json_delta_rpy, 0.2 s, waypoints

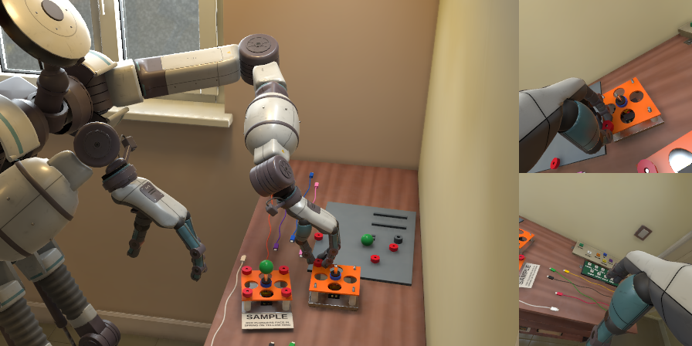R 618 -331 319, 0 0 -100, 100 0 0, 119, tips 21 -14 152, 30 130 154, 6 130 155. L 766 143 72, 1 1 -100, -93 -37 -1, 9, tips 20 -44 152, 34 -79 154, 8 -69 152. Base. Camera 1216 -1279 1059, -35 82 -45, 92 40 1

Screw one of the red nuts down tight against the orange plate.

{"right": {"position": {"x": 0.4, "y": -0.3, "z": -0.1}}, "left": {"position": {"x": 1.4, "y": 0.1, "z": -0.1}, "rotation": {"roll": -0.6, "pitch": -0.3, "yaw": -24.6}, "grip": 0.00, "thumb": {"thumb_x": 4.0, "thumb_y": -23.8, "thumb_z": -8.9}, "index": {"index_x": -2.7, "index_y": 16.2, "index_z": -5.1}, "middle": {"middle_x": 0.3, "middle_y": 5.9, "middle_z": -2.9}}, "base": {"forward": 0.0, "left": -0.5, "turn_left": 0.0}}
